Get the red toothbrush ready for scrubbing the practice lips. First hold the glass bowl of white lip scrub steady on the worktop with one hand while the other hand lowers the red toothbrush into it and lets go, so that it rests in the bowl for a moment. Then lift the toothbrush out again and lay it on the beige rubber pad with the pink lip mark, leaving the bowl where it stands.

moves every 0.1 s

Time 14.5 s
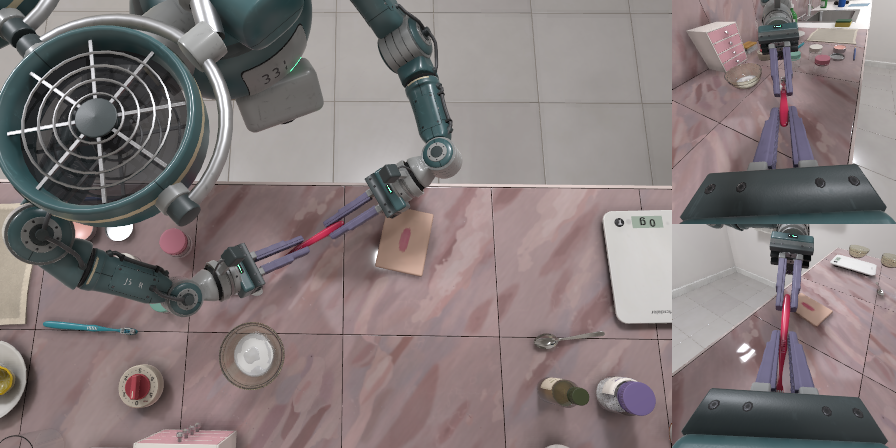C577 R483730295578545544549500413012e397668286 L494728300419539456452500588013e528705381

hold
R499500500500500500526
L500500500500500500495
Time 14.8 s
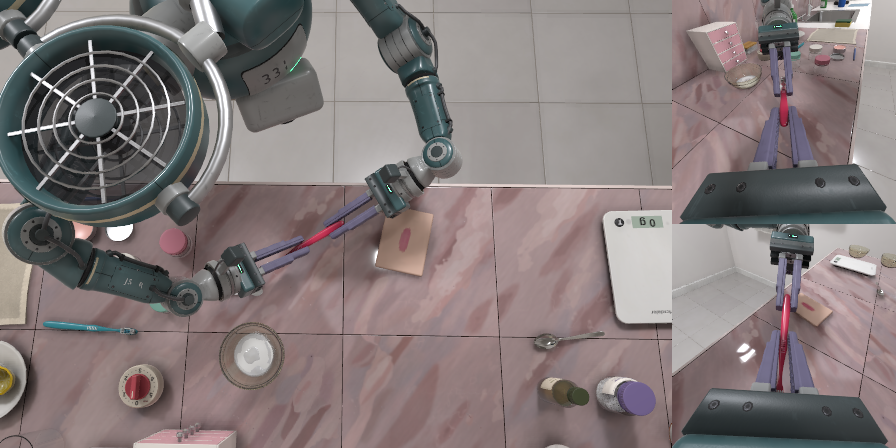C577 R483730295578545544549500413012e397668286 L494728301419539456452500588013e528705381

L501500500500500500504
R500500500 L501500500
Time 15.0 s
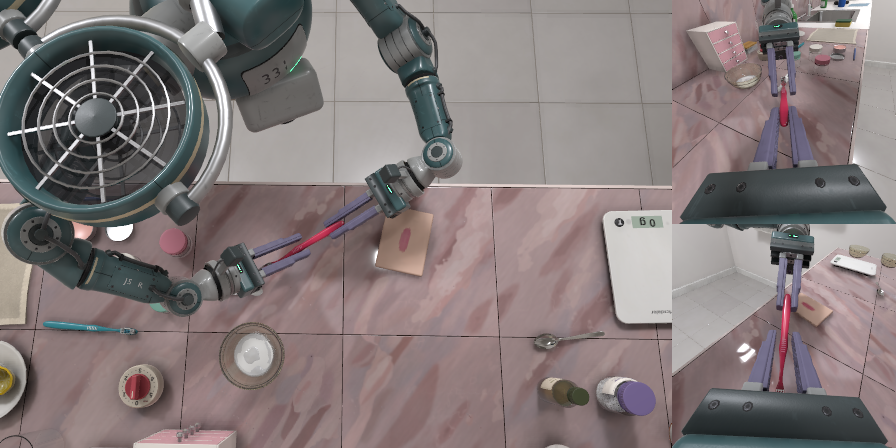C577 R482730295578545544549500413027e396668286 L494728301419539456452500588013e528705381

hold
hold
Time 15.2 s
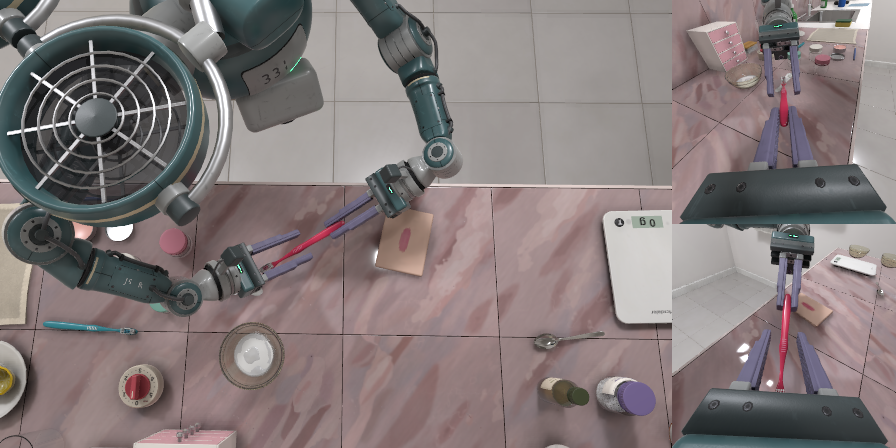C577 R483730295578545544549500413038e397668286 L494728300419539456452500588013e528705381

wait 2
R498499499
R495497498
